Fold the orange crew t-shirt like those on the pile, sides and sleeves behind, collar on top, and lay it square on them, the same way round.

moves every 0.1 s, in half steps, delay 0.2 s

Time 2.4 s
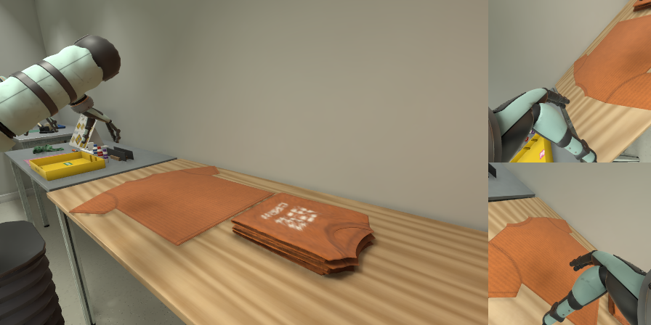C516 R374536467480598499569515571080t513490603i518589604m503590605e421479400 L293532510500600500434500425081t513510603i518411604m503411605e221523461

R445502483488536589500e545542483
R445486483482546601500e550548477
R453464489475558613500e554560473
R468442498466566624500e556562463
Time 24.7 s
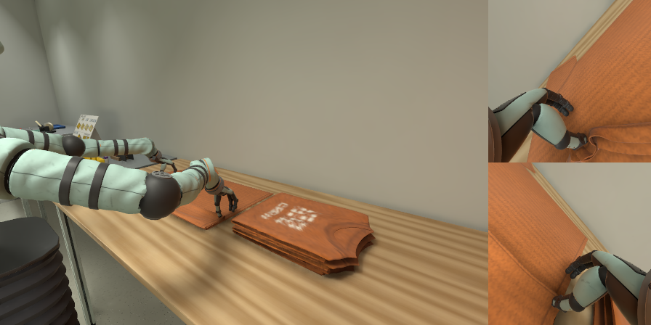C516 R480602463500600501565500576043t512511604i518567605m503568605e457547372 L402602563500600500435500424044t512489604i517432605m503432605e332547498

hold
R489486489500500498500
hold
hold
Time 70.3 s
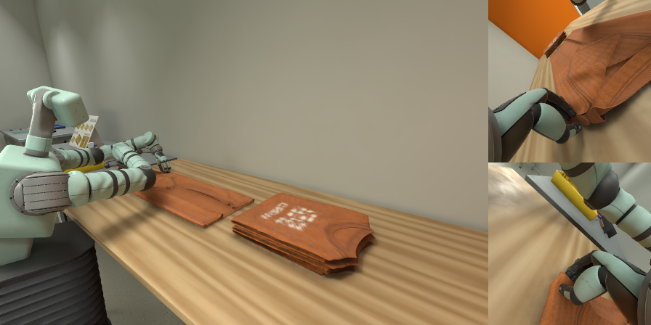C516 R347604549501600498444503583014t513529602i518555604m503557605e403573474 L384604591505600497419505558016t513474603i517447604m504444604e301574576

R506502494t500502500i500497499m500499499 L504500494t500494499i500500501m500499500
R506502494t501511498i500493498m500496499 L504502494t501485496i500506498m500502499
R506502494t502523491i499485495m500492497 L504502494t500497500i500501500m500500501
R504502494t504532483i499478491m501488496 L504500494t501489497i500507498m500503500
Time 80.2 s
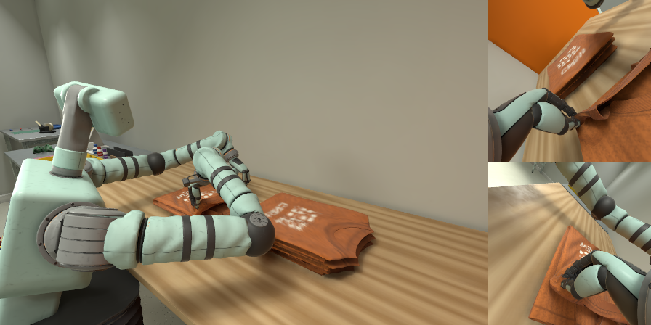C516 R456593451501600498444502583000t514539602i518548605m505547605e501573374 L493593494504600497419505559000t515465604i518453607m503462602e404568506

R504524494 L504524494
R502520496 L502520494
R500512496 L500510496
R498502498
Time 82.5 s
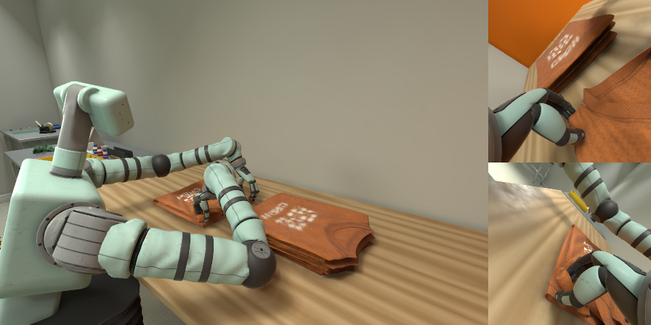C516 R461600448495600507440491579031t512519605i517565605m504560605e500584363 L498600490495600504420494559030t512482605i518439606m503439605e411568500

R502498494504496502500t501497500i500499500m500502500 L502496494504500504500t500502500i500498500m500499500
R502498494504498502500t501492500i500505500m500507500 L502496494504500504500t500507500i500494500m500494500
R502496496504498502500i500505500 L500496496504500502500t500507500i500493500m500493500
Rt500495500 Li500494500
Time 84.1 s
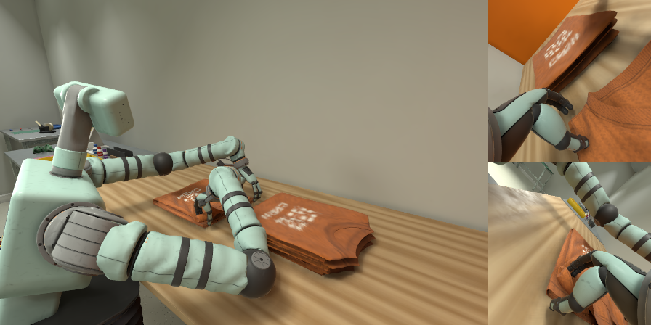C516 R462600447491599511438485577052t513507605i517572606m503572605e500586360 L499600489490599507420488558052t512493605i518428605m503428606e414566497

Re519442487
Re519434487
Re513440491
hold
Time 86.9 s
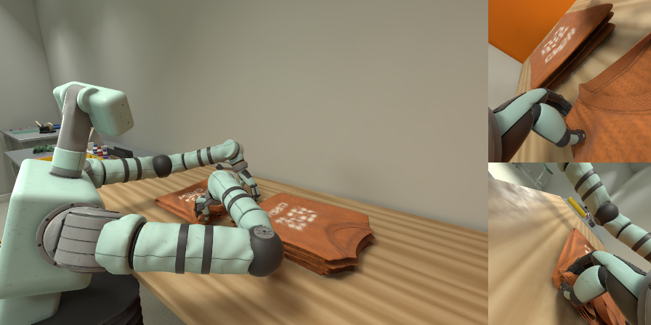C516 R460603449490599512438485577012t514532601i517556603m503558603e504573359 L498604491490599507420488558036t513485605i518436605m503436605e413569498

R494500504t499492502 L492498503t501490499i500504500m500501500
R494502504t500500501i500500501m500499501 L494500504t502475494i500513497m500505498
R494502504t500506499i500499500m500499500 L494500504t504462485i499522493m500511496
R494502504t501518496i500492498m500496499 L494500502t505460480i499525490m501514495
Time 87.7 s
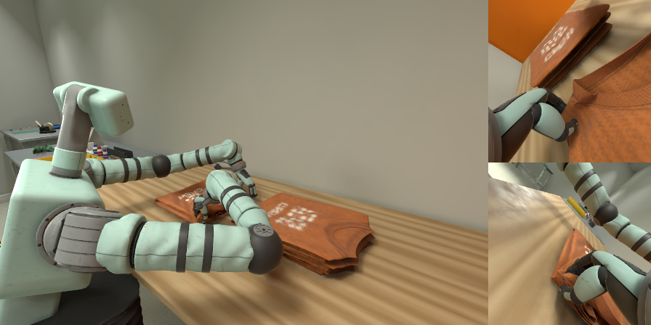C516 R459603450490599512438485577007t513533601i518552604m503554604e504573361 L496604492490599507420488558002t512464600i514449603m504448602e411569500

R494502502t505529483i496478490m501488496 L494498504t506473483i503522490m501511496
R494502502t505529482i497477489 Lt504472482i499524489m501512495
R494502502t505530481i498476488m500487495 L494498502t504471481m501512495
R494502502t505531481i498475488m500486495 L494498504i499524488m500512495
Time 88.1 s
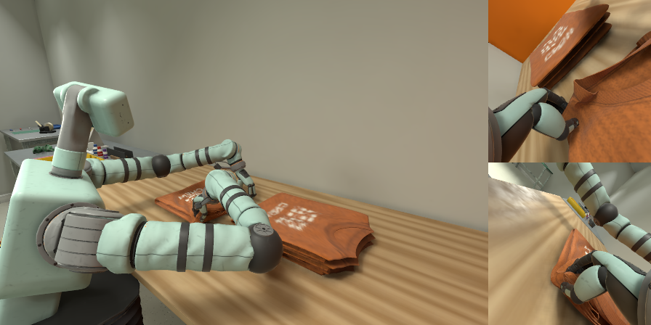C516 R458603451491599512438485577005t513535601i518552604m504554604e504573362 L496604493491599507420488558001t514463601i517449604m504450604e411569500

Lt504470480i499525487m500513494
Rt506531480m501486494
Rt506532480i499474487m502486494 Lt504469480m500513494
hold
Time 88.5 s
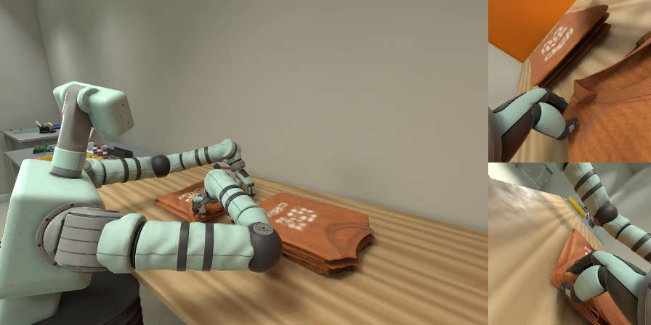C516 R458603451490599512438485577005t512535602i517551605m502553605e503573362 L495603493491599507420488558001t514464601i517450604m505451604e410569501

hold
Rt506533479m500485493 Li499526487
Lt504469479m499514493
Li499526486
Lt504468479
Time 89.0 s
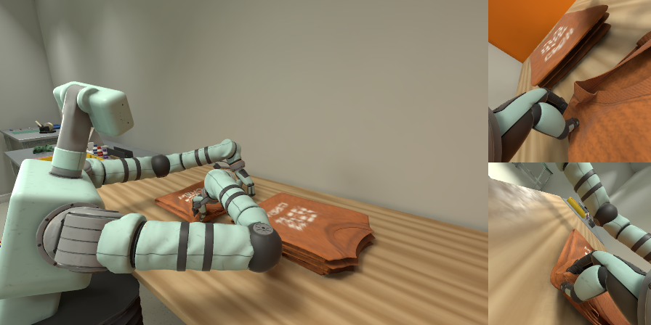C516 R458603451490599512438485577004t513535602i518551605m504553605e503573362 L495603493490599507420488558001t514464602i517450605m505451604e410569501

Li498527486
Lt504467479
Lt504467478
R498500502 L496498500i498527485
R498484500 L498482500498500500500i498528485
R498468500498500498500i498474486 L500464500498500498500
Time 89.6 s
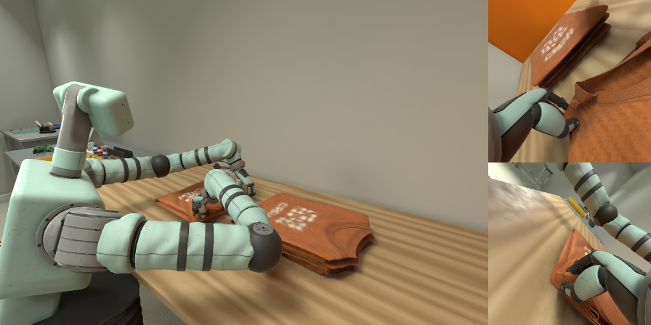C516 R458603451490599512438485577004t513535602i518551605m503553605e503573362 L495603493490599507420488558000t515464602i518450605m500453604e410569501

R500458498m501484493 L500456498498500496500m504511495
R502456496498500498500 L500454496496500496500
R506458496496500498500i498474486 L504458494496500496500t504467477m502510495
R508460497t506534478 L506460494498500496500m499511494
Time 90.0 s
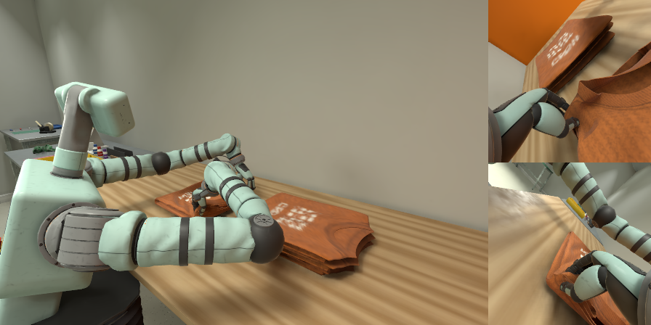C516 R458596451491599511438486577004t513535602i519550605m505553605e504569363 L496596493492600506419490559000t515463602i518450605m504455603e410566501

R510464495498500498500 L508464495498500496500
R512466493498500498500i498474486 L512468493498500496500t503466477i498528484m500511494
R514470493496500498500 L514470493498500496500
R516474493 L514474493498500496500
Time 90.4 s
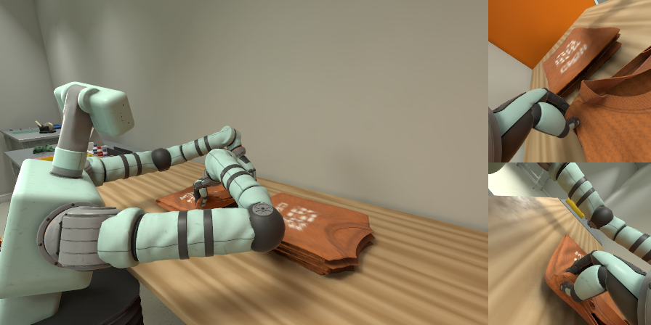C516 R461588450493599509438489577004t513535602i518550605m506553606e504562363 L498588492495600503419494559000t516463602i518450606m504455604e412562500

R518478493498500498500m499483492 L517478491498500496500
R521484491498500498500 L519482491496500496500
R523488489498500498500m498483492 L521486489496500496500
R523492489498500498500i498474486 L519492489498500496500
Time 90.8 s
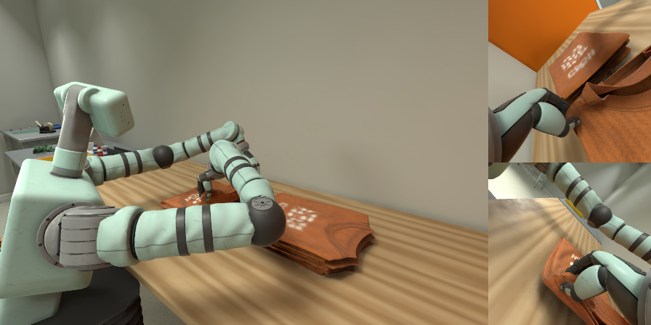C516 R465583448494600507438491578004t513534603i518550605m506553606e505558362 L502584491498600502419497559000t517463602i518450606m506455604e416559496

R514494493 L510494493
R502496498
Rt507535477i499473485
hold
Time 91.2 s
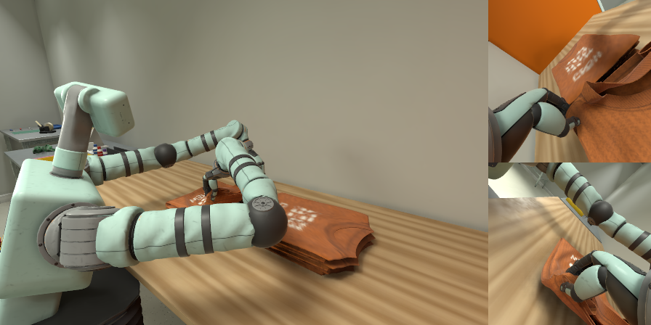C516 R469582447495600506437492578004t512534603i517550605m503552606e505557359 L507582489500600500419500559000t517463602i518450606m506455604e420556491

hold
L496498498
hold
R498490498 L496490498
R500476498 L496476496
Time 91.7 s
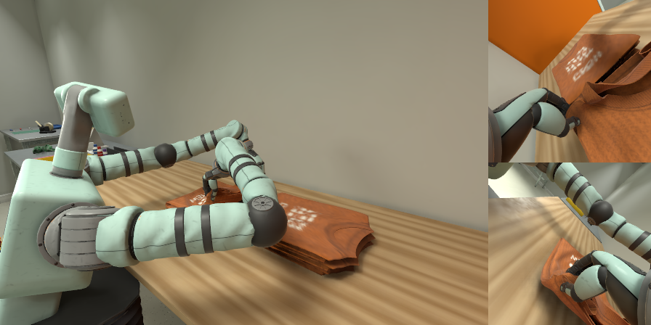C516 R469582447495600506437492578004t512534603i517550605m502552606e505557359 L507583489500600500419500559000t517463602i518450606m506455604e420556491

R502470496 L498468494
R502472494 L500472494
R504478492 L502478492
R506484492 L503484490
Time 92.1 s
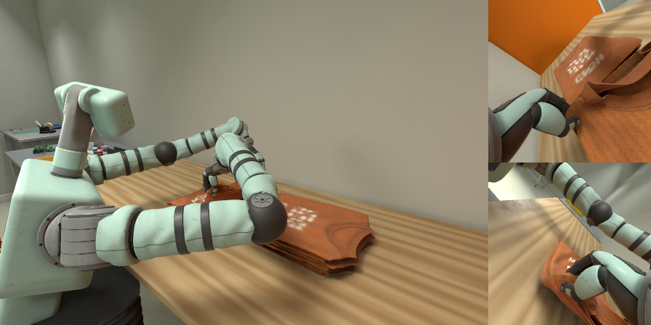C516 R470579447495600506437492578004t512534603i517550605m502552606e505555359 L507579489500600500419500559000t517463602i518450606m506455604e421553490

R504490496 L499488492
R500494498
hold
hold
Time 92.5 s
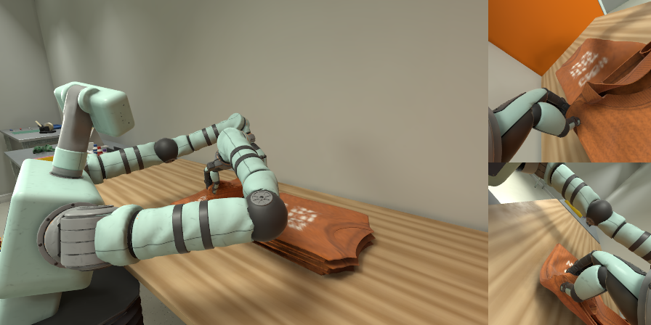C516 R471576445495600506437492578004t512534603i517550605m502552606e505554358 L509576488500600500419500559000t517463602i518450606m506455604e423550486

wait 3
L492498498
L490498497
hold
hold
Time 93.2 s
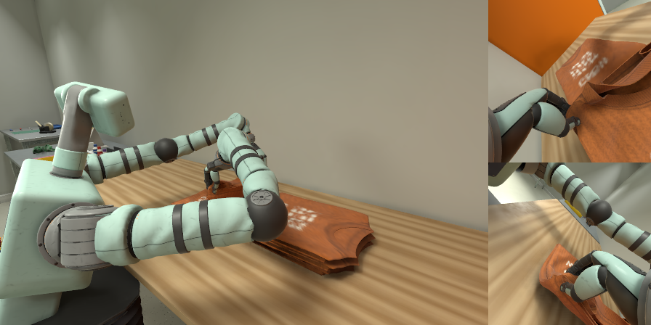C516 R471576445495600506437492578004t512534603i517550605m502552606e505554358 L508576488500600500419500559000t517463603i518450606m506455604e423550486

hold
hold
B501497500
B503490500
B506479500
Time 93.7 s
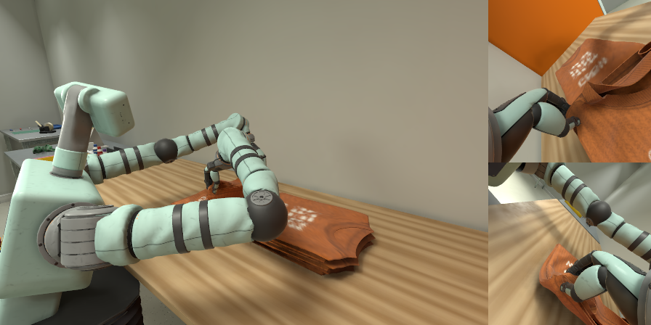C516 R471576445495600506437492578004t512534603i517550605m502552606e505554358 L508576488500600500419500559000t517463603i518450606m506455604e422551487

B509468500
B512459501
R502498494500500500500 B515451501
R498496498 B517445500
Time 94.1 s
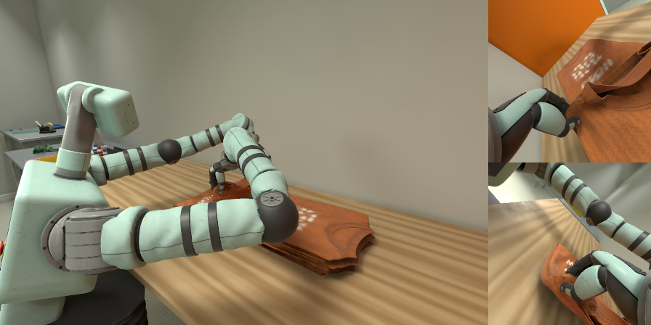C516 R478575441496600506437493578004t512534603i517550605m502552606e512554353 L515576483500600500419500559000t517463602i518450606m506455604e430550481

L496496498 B517441500
B518439501
B518438501
B517440500
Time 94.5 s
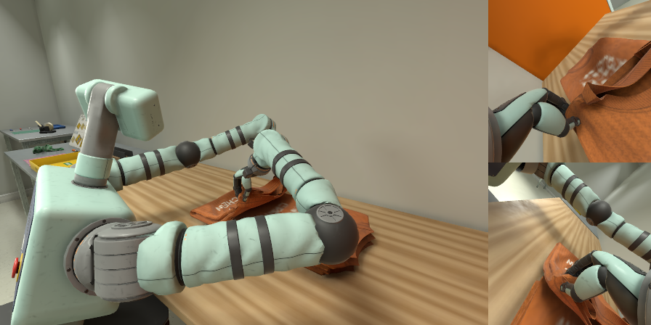C516 R498576426495600505437493578004t512534603i517550605m502552606e532553339 L535576468500600500419500559000t517463602i518450606m506455604e449550467

B516445500
B515452500
B512459500
B509468500
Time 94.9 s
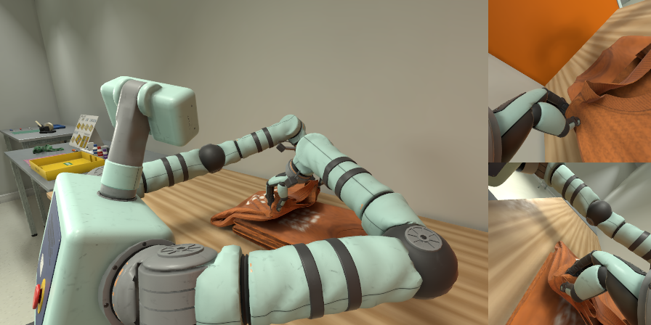C516 R521576409495600506437492577004t512534603i517550605m502552606e554553323 L557576452500600500419499559000t517463602i518450606m506455604e471550451

B507479500
B503490500
hold
hold
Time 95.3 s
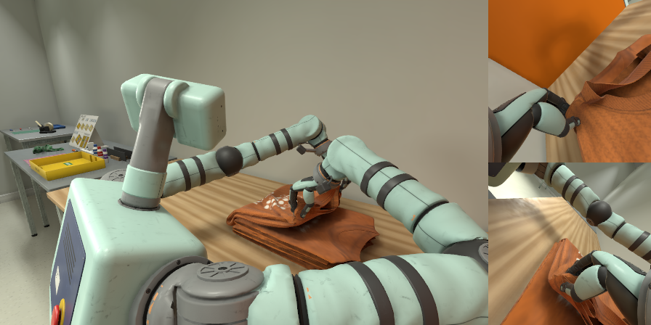C516 R533575400495600506437492577004t512534603i517550605m502552606e566553314 L570575443500600500419499559000t517463602i518450606m506455604e483550443

hold
hold
hold
hold
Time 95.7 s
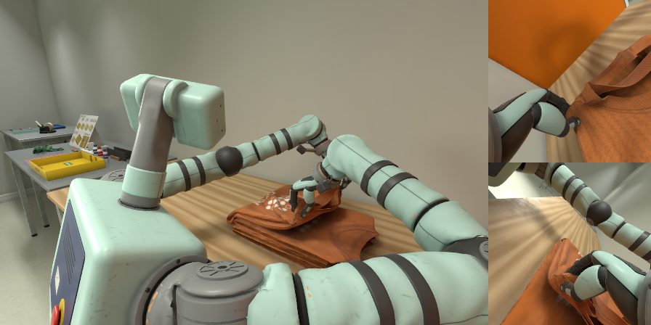C516 R532575400496600506437493577004t512534603i517550605m502552606e567553313 L569575443500600500419500559000t517463602i518450606m506455604e484550442

hold
hold
hold
hold
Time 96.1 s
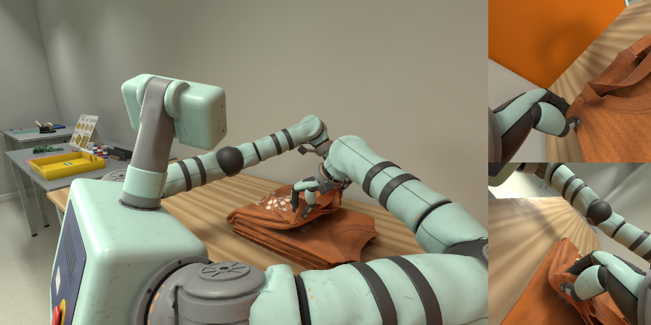C516 R533575400495600506437493577004t512534603i517550605m502552606e567553313 L570575443500600500419500559000t517463602i518450606m506455604e484550442

B501494500
B503481500
B504469500
B505466500
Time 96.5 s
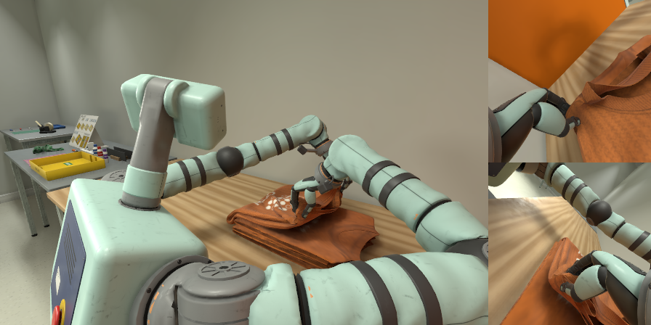C516 R533575400496600505437493577004t512534603i517550605m502552606e568553313 L570575442500600500419500559000t517463602i518450606m506455604e485550441

B504475500
hold
hold
hold
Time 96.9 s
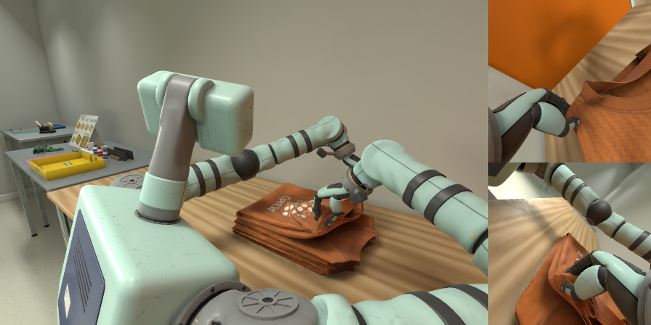C516 R545576389495600506437492577004t512534603i517550605m502552606e577553304 L582576431499600501419499559000t517463603i518450606m506455604e494550432

hold
hold
hold
hold
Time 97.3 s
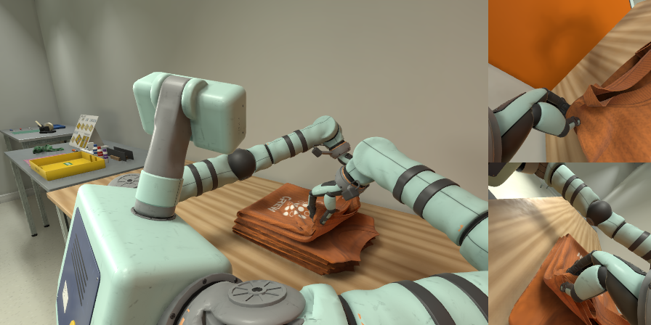C516 R542575391496600505437493577004t512534603i517550605m502552606e577553304 L579575434500600500419500559000t517463603i518450606m506455604e494550432

hold
hold
hold
hold
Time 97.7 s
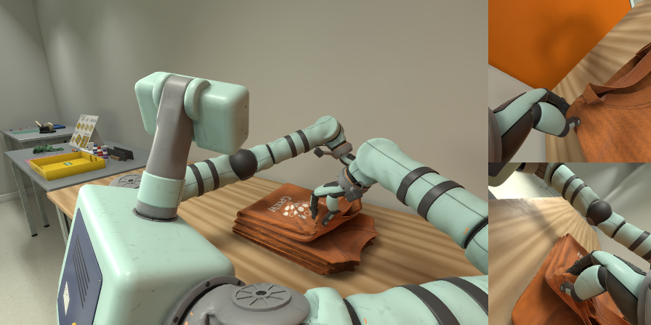C516 R543575391495600506437493577004t512534603i517550605m502552606e577553304 L580575433500600500419500559000t517463603i518450606m506455604e494550432

hold
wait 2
R498500498 L494500498
R498504498 L494504496
R498510498 L494510496
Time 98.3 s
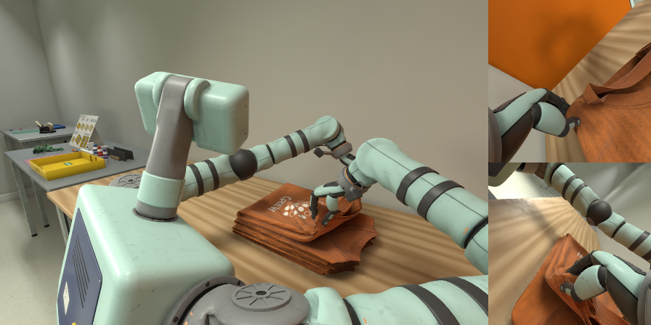C516 R543575391495600506437493577004t512534603i517550605m502552606e577553304 L580575433500600500419500559000t517463603i518450606m506455604e494550432

R496514498 L496514496
R498518496 L496518496
R498522496 L494522496
R496522498 L494524498
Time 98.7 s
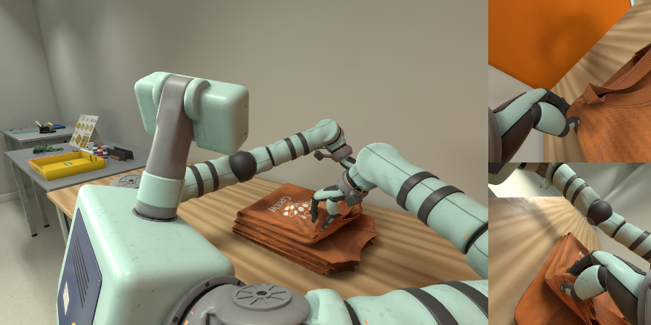C516 R543578390495600506437493577004t512534603i517550605m502552606e577555303 L580578433500600500419500559000t517463603i518450606m506455604e494552433

R496524498 L496524498
R498524496 L496524496
R498522496 L496522496
R498520498 L496520496
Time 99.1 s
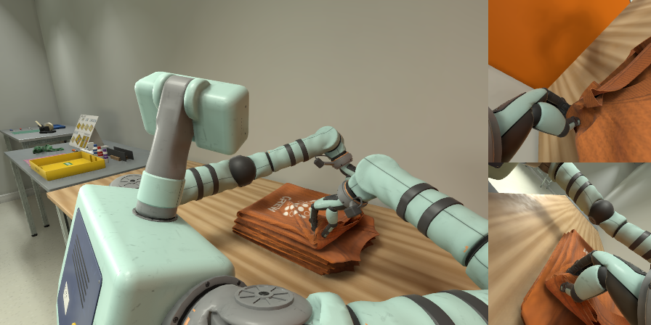C516 R543584390495600506437493577004t512534603i517550605m502552606e577558302 L580584432500600500419500559000t517463603i518450606m506455604e493556434

R498520498 L496518498
R496518500 L496514498
R496512498 L496512498
R498512498
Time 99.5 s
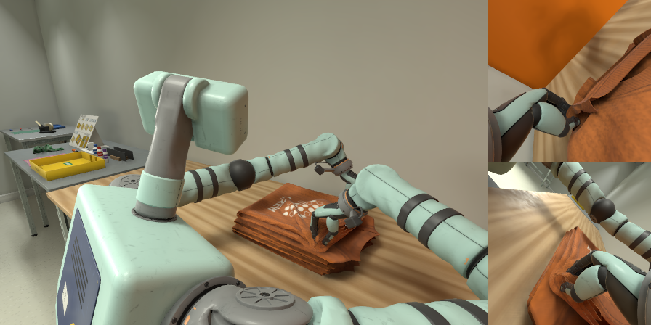C516 R543588389495600506437492577004t511534603i517550605m502552606e577561301 L580588432500600500419500559000t517463602i518450606m506455604e493559434

hold
hold
hold
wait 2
R498502500 L498502500
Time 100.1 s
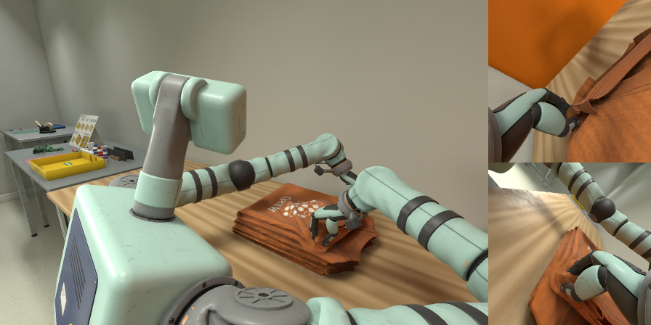C516 R543588389495600507437492577004t511534603i517550605m502552606e577561300 L580589431500600500419500559000t517463602i518450606m506455604e493560434

R498494500t507533480i499475487m502485493 L496494498t502467478
R500492498t506527485i499479490m502487494 L498492496t501474485i498523489m498509495
R500492496498500498500t505524488i499482492m501489495 L498492494t498492497i499510496m498502499
R500494494496500498500t503518492i499486494m500491496 L499492492500498500500t496507501i499500499m498495501
R500496494t501504499i499495498m500496498 Lt496508502
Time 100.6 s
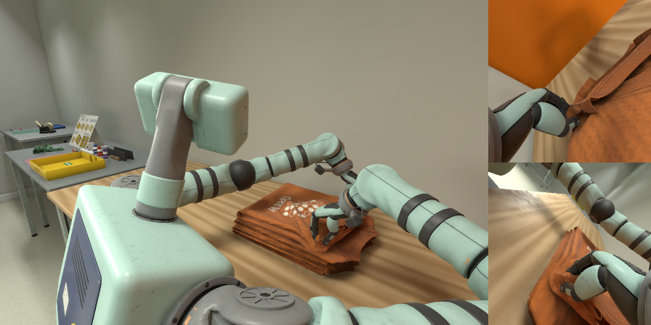C516 R543587389495600506437493577004t512534603i518550605m504552606e577561300 L581588431500600500419500559000t517463603i518450606m506455604e493559434

R502496496498500498500t501493501i500503500m500501499 L498496494500498498500t496513502i500496500m499490502
R502498496i499502500m500500499 L498496494t497509501i500498500m499493501
R502498496498500498500t501490501i499507500m500504500 L498496496500498500500t498512500i500494500m500493500
R502496496t501494500i500504500m500502500 L500496494t498507500i500498500m500499500
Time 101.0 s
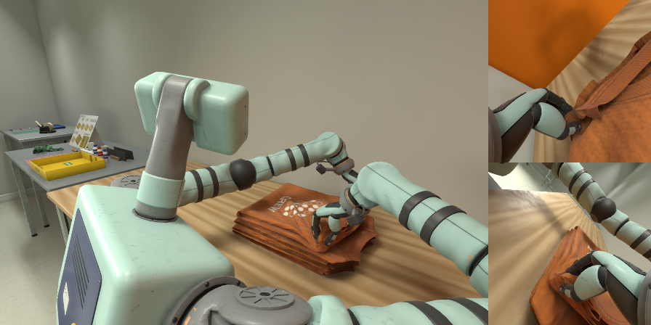C516 R544587388497600504437495578008t512531604i518551605m503552606e577559300 L581587430500600500418500558010t513471604i517449605m504449605e493559434

R502496496t501490500i500508500m500507500 Lt499510499i500494500m500496499
R502496496498500498500t500497500i500505500m500502500 L498498494500498500500i500497501m500498500
R502496496t500495500i500509500m500506500 L498496494t501504500i500494500m500494500
R500498496t499499500i500504500m500503500 L498496494t502500500m500496500
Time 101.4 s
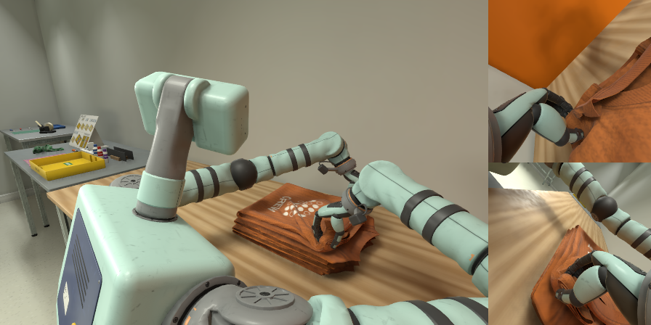C516 R545587387498600503437496578023t513521604i518557605m503556605e577559299 L582587429500600500418500557025t511481604i518444605m503444605e494558433

R500498496498500500500t500496500i500504500m500506500 L498496496500498500500t502501501i500495500m500494500
R502496496498500498500t500498500i501500500m500503500 L498496496t501500500m500497500
R502496496498500498500t500494500i500503500m500506500 L498496494t500503500i500495500m500495500
R502496496t500497500i500501500m500502500 L498496494500498498500t500501500i500497500m500498500
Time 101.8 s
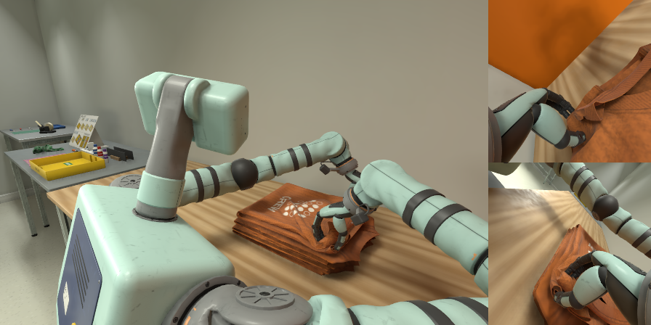C516 R546586386498600502437497578033t513517604i518564605m503562605e577558299 L583587428500600500417499556035t512485604i518438605m503438605e495558432

R502496496498500498500t500494500i500505500m500506500 L498496494t500505500i500494500m500495500
R502498496i500504500 L498498494i500496500
hold
hold
